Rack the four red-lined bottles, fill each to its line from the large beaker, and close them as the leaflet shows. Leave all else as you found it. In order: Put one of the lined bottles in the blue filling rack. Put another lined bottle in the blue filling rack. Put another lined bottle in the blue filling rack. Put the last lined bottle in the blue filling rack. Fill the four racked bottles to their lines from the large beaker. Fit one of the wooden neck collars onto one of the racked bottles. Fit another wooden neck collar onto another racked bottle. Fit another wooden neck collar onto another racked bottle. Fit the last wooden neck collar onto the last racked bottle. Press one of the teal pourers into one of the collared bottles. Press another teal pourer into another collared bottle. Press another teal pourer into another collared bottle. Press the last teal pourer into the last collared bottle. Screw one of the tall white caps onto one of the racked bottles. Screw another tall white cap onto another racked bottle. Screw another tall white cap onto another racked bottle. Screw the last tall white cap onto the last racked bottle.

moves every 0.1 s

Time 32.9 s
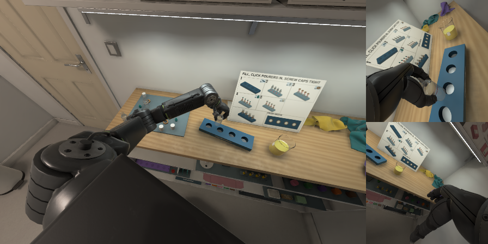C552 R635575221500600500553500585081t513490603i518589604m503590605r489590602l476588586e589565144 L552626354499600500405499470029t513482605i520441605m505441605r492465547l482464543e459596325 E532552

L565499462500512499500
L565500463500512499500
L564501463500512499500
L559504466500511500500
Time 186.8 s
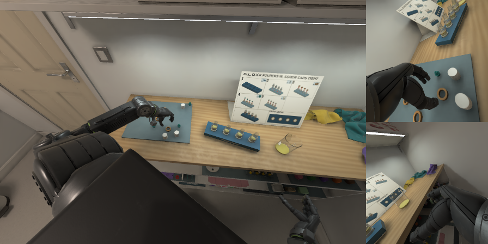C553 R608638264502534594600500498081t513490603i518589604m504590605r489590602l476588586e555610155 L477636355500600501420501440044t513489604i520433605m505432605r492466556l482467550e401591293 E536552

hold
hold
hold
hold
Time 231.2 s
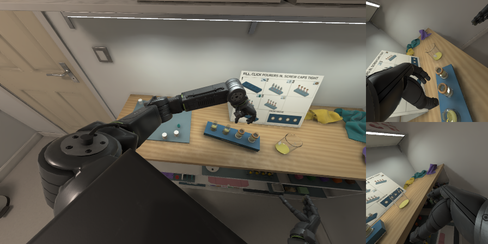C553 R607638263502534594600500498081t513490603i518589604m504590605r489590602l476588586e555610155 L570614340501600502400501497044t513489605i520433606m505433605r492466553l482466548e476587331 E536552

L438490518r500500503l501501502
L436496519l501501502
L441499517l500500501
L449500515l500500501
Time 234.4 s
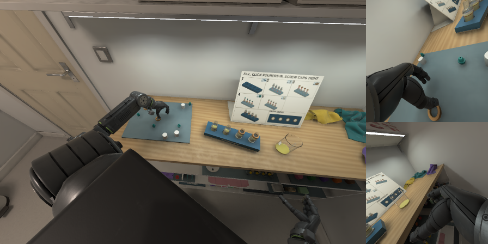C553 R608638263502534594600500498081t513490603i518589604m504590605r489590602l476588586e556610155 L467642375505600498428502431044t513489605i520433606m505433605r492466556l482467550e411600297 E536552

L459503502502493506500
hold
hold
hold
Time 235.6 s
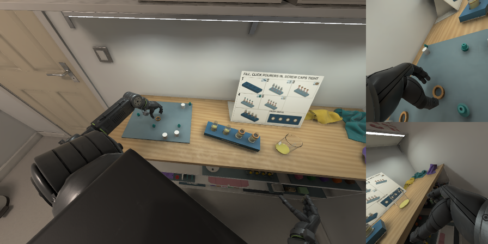C553 R608638263502534594600500498081t513490603i518589604m504590605r489590602l476588586e556610155 L460643375500600500431500428044t513489605i520433606m505433605r492466556l482467550e408599294 E536552

hold
hold
hold
hold
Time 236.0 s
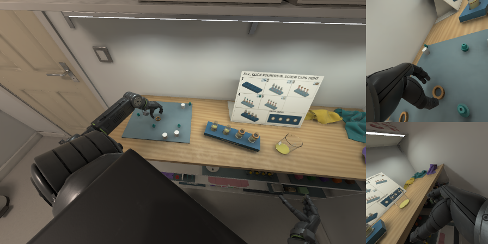C553 R608638263502534594600500498081t513490603i518589604m504590605r489590602l476588586e556610155 L460643375500600500431500428044t513489605i520433606m505433605r492466556l482467550e408599294 E536552

hold
hold
hold
hold
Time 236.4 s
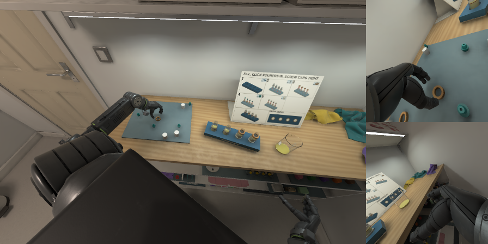C553 R608638263502534594600500498081t513490603i518589604m504590605r489590602l476588586e556610155 L460643375500600500431500428044t513489605i520433606m505433605r492466556l482467550e408599294 E536552

hold
hold
hold
hold
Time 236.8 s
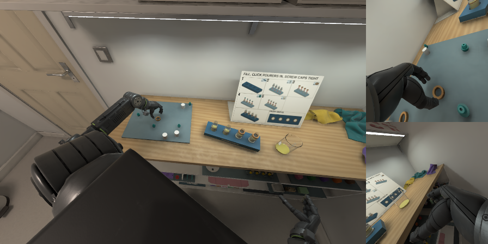C553 R608638263502534594600500498081t513490603i518589604m504590605r489590602l476588586e556610155 L460643375500600500431500428044t513489605i520433606m505433605r492466556l482467550e408599294 E536552

hold
hold
hold
hold
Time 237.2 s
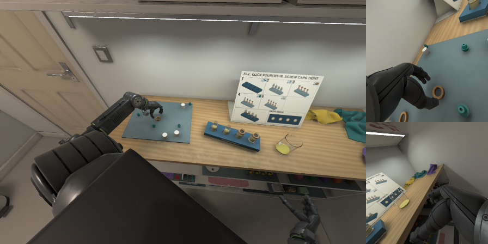C553 R608638263502534594600500498081t513490603i518589604m504590605r489590602l476588586e556610155 L460643375500600500431500428044t513489605i520433606m505433605r492466556l482467550e408599294 E536552

hold
L501505498
L502512497
L503519497
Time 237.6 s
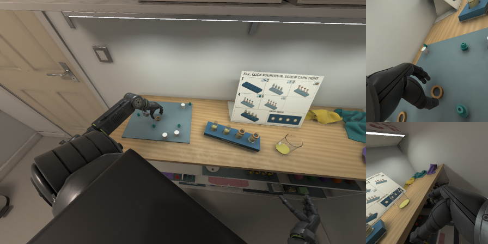C553 R608638263502534594600500498081t513490603i518589604m504590605r489590602l476588586e556610155 L460645375500600500431500428044t513489605i520433606m505433605r492466556l482467550e408599294 E536552

L502521497
L501518498
L501513499
hold
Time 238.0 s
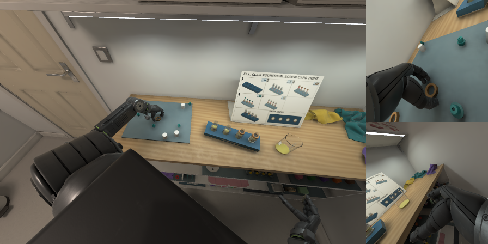C553 R608638263502534594600500498081t513490603i518589604m504590605r489590602l476588586e556610155 L461650374500600500431500428044t513489605i520433606m505433605r492466556l482467550e409601293 E536552

hold
hold
hold
hold
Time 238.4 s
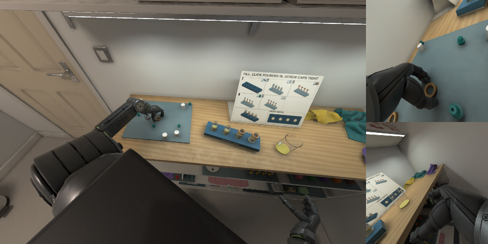C553 R608638264502534594600500498081t513490603i518589604m504590605r489590602l476588586e556610155 L461651374500600500431500428044t513489605i520433606m505433605r492466556l482467550e410601293 E536552

hold
Lt500500499
hold
Lt500499499
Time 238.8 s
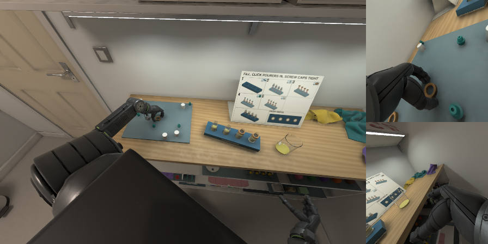C553 R608638264502534594600500498081t513490603i518589604m504590605r489590602l476588586e556610155 L461651374500600500431500428044t513489604i520433606m505433605r492466556l482467550e410602293 E536552

hold
Lt500500501
hold
hold
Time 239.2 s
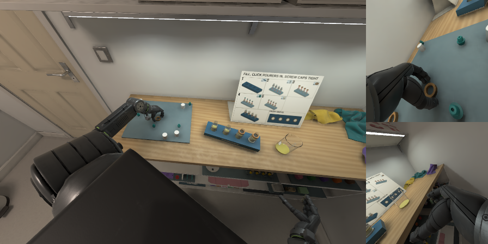C553 R608638264502534594600500498081t513490603i518589604m504590605r489590602l476588586e556610155 L461651374500600500431500428043t513489605i520433606m505433605r492466556l482467550e410602293 E536552

hold
hold
hold
Lt500496500i500505500m500504501
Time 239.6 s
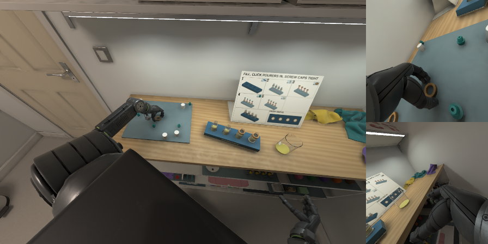C553 R608638264502534594600500498081t513490603i518589604m504590605r489590602l476588586e556610155 L461651374500600500431500428043t513489605i520433606m505433605r492466556l482467550e410601293 E536552

Lt500495500
Li500505500m500505500
Lt500495500i500506500m500506500
Lt500495500i500506500
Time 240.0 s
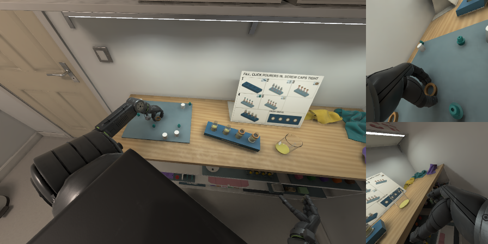C553 R608638264502534594600500498081t513490603i518589604m504590605r489590602l476588586e556610155 L461651374500600500431500428032t513485605i520440606m505439606r492466556l482467550e410601293 E536552

Lt500494500i500506500m500505500
Lt500493500i500506500m500506500
Lt500498499i500502499m500506499
Lt500492498i500503499m500502499l500500499
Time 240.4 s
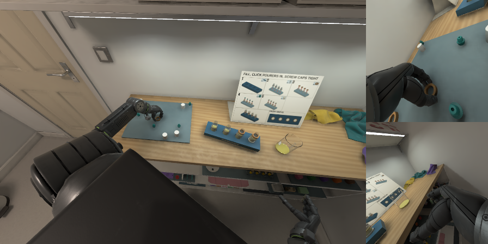C553 R608638264502534594600500498081t513490603i518589604m504590605r489590602l476588586e556610155 L461650375500600500431500428028t513484605i520444605m505443606r492466556l482467550e410601293 E536552

Lt501487497i499504499m500503498r500500498l500500498
Lt501483497i499506499m500504498
Lt501484497m500505498r500500497l501500498
L500496499t501486497i499507498m500506498l501500498
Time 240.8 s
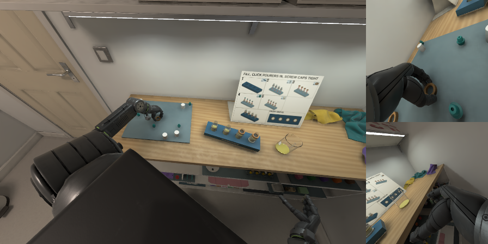C553 R608638264502534594600500498081t513490603i518589604m504590605r489590602l476588586e556610155 L461651374500600500431500428026t513482605i520444606m505442605r492466553l482467548e410601293 E536552

L501488499501502500500r500500498
L506476498501504500500
L515466495500509500500r500500498l500500498
L528460491500513500500
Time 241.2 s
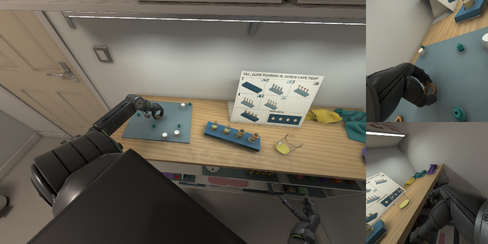C553 R608638264502534594600500498081t513490603i518589604m504590605r489590602l476588586e556610155 L463644374500600500427501431026t513482605i520444606m505442605r492466551l483467546e409600294 E536552

L542460487500517501500
L553465484500519501500r499500498l500500498
L560471481500520500500
L564476480500520500500
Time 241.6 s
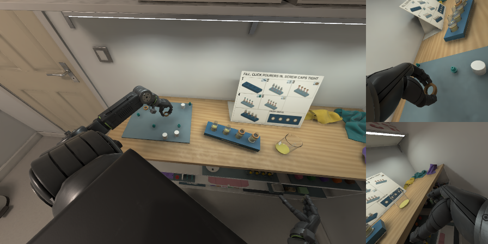C553 R608638263502534594600500498081t513490603i518589604m504590605r489590602l476588586e556610155 L478634369499600501416500446026t513482605i520444606m505442605r491466549l482467544e410596301 E536552

L566479480500520500500r500499499l500499499
L567481479500520500500
L568482479500520499500e534500533
L569483479500520499500e535495535
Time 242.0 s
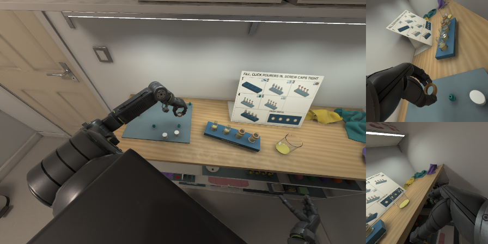C553 R608638263502534594600500498081t513490603i518589604m504590605r489590602l476588586e556610155 L499628363499600501406499465026t513482605i520444606m505442605r492465548l482466543e418597310 E536552

L568483479500520499500r500499499l500499499e538491536
L568483479500519499500e540488537
L568483479500516499500e543488534
L568483479500512499500e546487532
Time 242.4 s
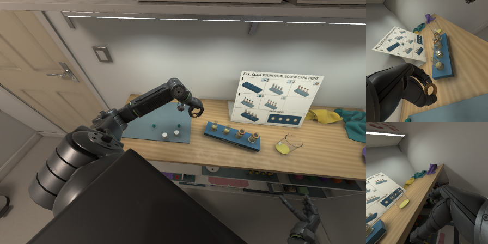C553 R608638263502534594600500498081t513490603i518589604m504590605r489590602l476588586e555610155 L519623357499600501401499483026t513482605i520444606m505442605r492465547l482465542e430594321 E536552

L568483479e549488528
L568483479e552489525
L568485479e555490521
L568488479e557490517
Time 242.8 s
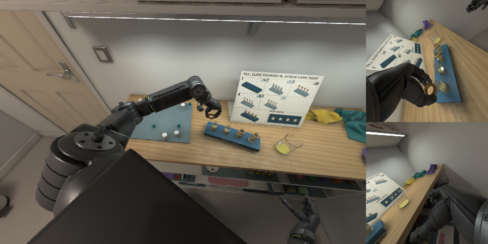C553 R608638263502534594600500498081t513490603i518589604m504590605r489590602l476588586e555610155 L537619352499600501401499488026t513482605i520444606m505442605r492465547l482465542e445591329 E536552

L567494480500500500500e559494511
L563503481
L552514484
L538521488
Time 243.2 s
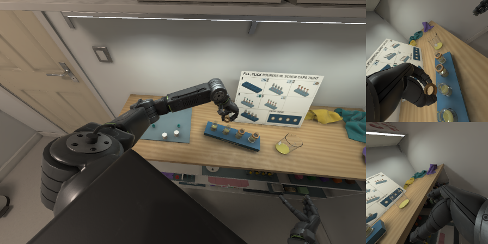C553 R608638263502534594600500498081t513490603i518589604m504590605r489590602l476588586e555610155 L558620346499600500401499488026t513482605i520444606m505442605r492465547l482465542e462590331 E536552

L522524492
L510521496
L503514498
hold
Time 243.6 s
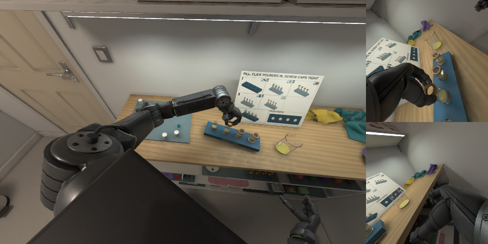C553 R608638263502534594600500498081t513490603i518589604m504590605r489590602l476588586e555610155 L562626345499600500401499488026t513482605i520444606m505442605r492465547l482465542e467593329 E536552

hold
hold
hold
hold
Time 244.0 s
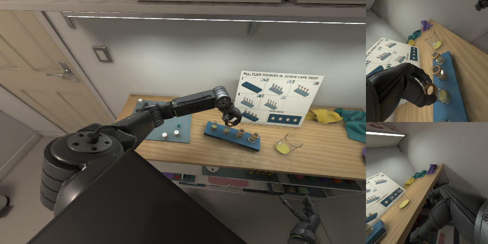C553 R608638263502534594600500498081t513490603i518589604m504590605r489590602l476588586e555610155 L562626345499600500401499488026t513482605i520444606m505442605r492465547l482465542e467593329 E536552

hold
hold
L498500499
hold
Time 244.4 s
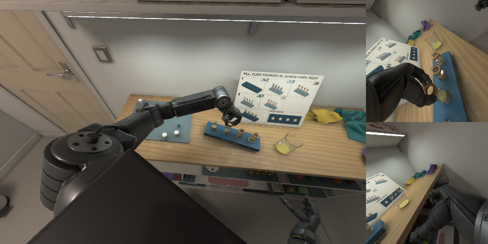C553 R608638263502534594600500498081t513490603i518589604m504590605r489590602l476588586e555610155 L562626345499600501401499488026t513482605i520444606m505442605r492465547l482465542e467593329 E536552

hold
hold
hold
hold
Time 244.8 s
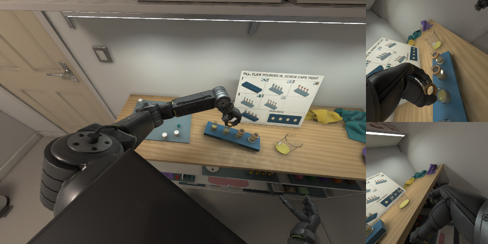C553 R608638263502534594600500498081t513490603i518589604m504590605r489590602l476588586e555610155 L562626345499600501401499488026t513482605i520444606m505442605r492465547l482465542e467593329 E536552

hold
hold
hold
hold
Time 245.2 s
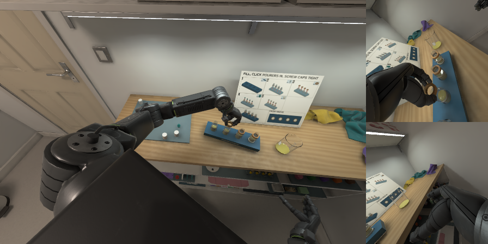C553 R608638263502534594600500498081t513490603i518589604m504590605r489590602l476588586e555610155 L562626345499600501401499488026t513482605i520444606m505442605r492465547l482465542e467593329 E536552

hold
hold
hold
hold
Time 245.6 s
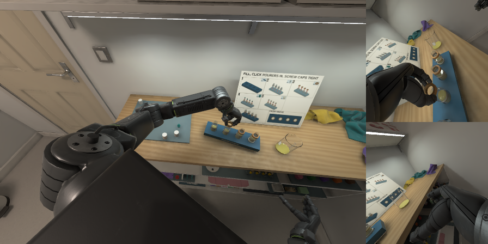C553 R608638263502534594600500498081t513490603i518589604m504590605r489590602l476588586e555610155 L562626345499600501401499488026t513482605i520444606m505442605r492465547l482465542e467593329 E536552

hold
hold
L499500499
L499503499
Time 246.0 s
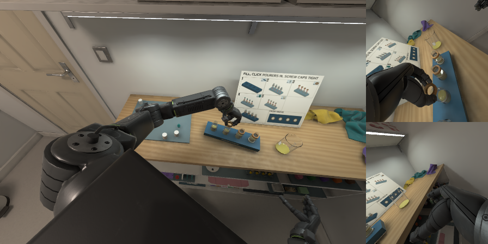C553 R608638263502534594600500498081t513490603i518589604m504590605r489590602l476588586e555610155 L562627345499600501401499488026t513482605i520444606m505442605r492465547l482465542e467593329 E536552

L499505498
L499507498
L499507498
L499507499
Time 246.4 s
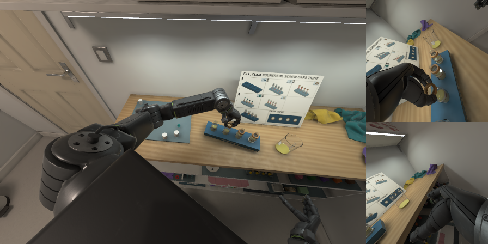C553 R608638263502534594600500498081t513490603i518589604m504590605r489590602l476588586e555610155 L562629344499600500401499488026t513482605i520444606m505442605r492465547l482465542e467594329 E536552

L499507499
L499507500t502486497i499508498r500499499
L499508499
L499508499
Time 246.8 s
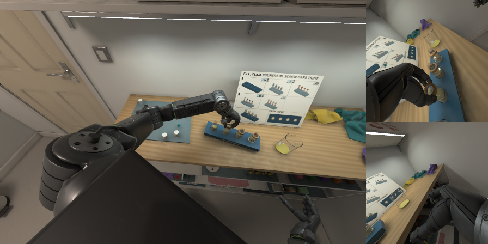C553 R608638263502534594600500498081t513490603i518589604m504590605r489590602l476588586e555610155 L562631344499600500401499488026t513482605i520444606m505442605r492464547l482465542e466595328 E536552

L499508499
L499507500
L499506500
hold
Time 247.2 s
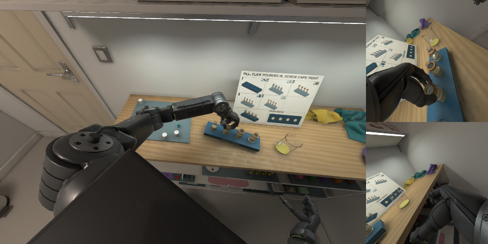C553 R608638263502534594600500498081t513490603i518589604m504590605r489590602l476588586e555610155 L562634344499600500401499488026t513482605i520444606m505442605r492464547l482465542e466596327 E536552

hold
hold
hold
hold
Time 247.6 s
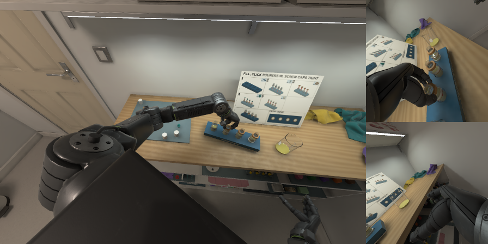C553 R608638263502534594600500498081t513490603i518589604m504590605r489590602l476588586e555610155 L562634344499600500401499488026t513482605i520444606m505442605r492464547l482465542e466596327 E536552

hold
hold
hold
hold
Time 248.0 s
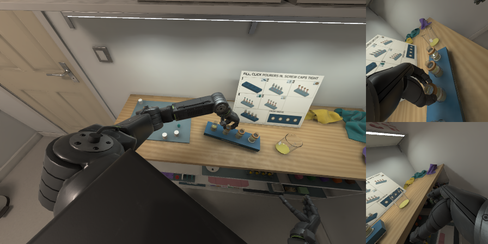C553 R608638263502534594600500498081t513490603i518589604m504590605r489590602l476588586e555610155 L562634344499600500401499488026t513482605i520444606m505442605r492464547l482465542e466596327 E536552

hold
hold
hold
hold
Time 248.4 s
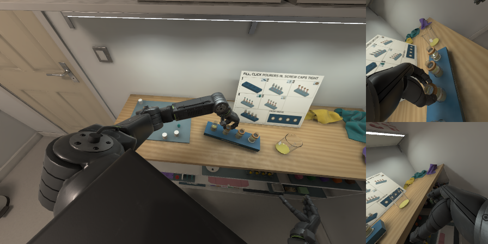C553 R608638263502534594600500498081t513490603i518589604m504590605r489590602l476588586e555610155 L562634344499600500401499488026t513482605i520444606m505442605r492464547l482465542e466596327 E536552

hold
hold
hold
hold
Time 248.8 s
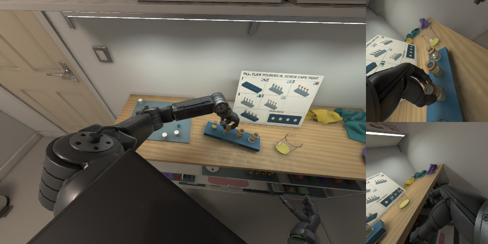C553 R608638263502534594600500498081t513490603i518589604m504590605r489590602l476588586e555610155 L562634344499600500401499488026t513482605i520444606m505442605r492464547l482465542e466596327 E536552

hold
hold
hold
hold
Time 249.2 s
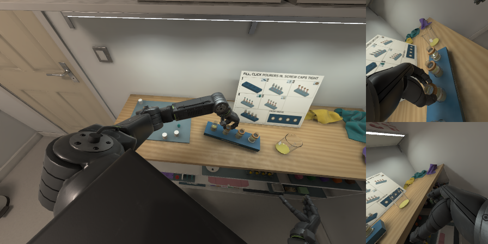C553 R608638263502534594600500498081t513490603i518589604m504590605r489590602l476588586e555610155 L562634344499600500401499488026t513482605i520444606m505442605r492464547l482465542e466596327 E536552

hold
hold
hold
hold
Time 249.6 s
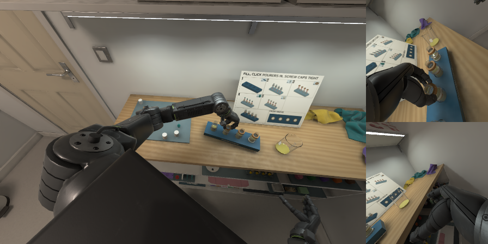C553 R608638263502534594600500498081t513490603i518589604m504590605r489590602l476588586e555610155 L562634344499600500401499488026t513482605i520444606m505442605r492464547l482465542e466596327 E536552

hold
hold
hold
hold
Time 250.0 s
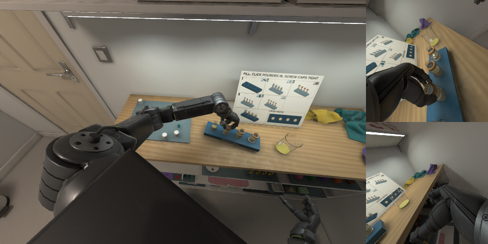C553 R608638263502534594600500498081t513490603i518589604m504590605r489590602l476588586e555610155 L562634344499600500401499488026t513482605i520444606m505442605r492464547l482465542e466596327 E536552

hold
hold
hold
hold
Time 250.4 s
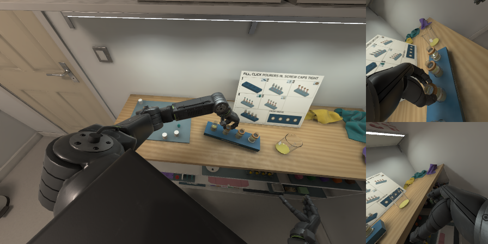C553 R608638263502534594600500498081t513490603i518589604m504590605r489590602l476588586e555610155 L562634344499600500401499488026t513482605i520444606m505442605r492464547l482465542e466596327 E536552

hold
hold
hold
hold
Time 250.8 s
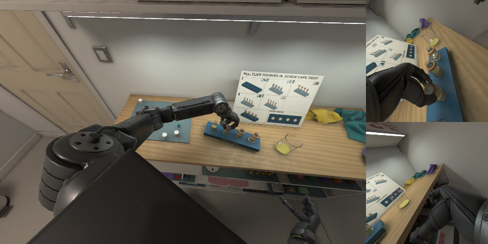C553 R608638263502534594600500498081t513490603i518589604m504590605r489590602l476588586e555610155 L562634344499600500401499488026t513482605i520444606m505442605r492464547l482465542e466596327 E536552

hold
hold
hold
hold
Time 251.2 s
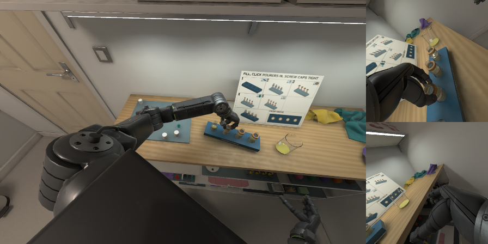C553 R608638263502534594600500498081t513490603i518589604m504590605r489590602l476588586e555610155 L562634344499600500401499488026t513482605i520444606m505442605r492464547l482465542e466596327 E536552

hold
hold
hold
hold
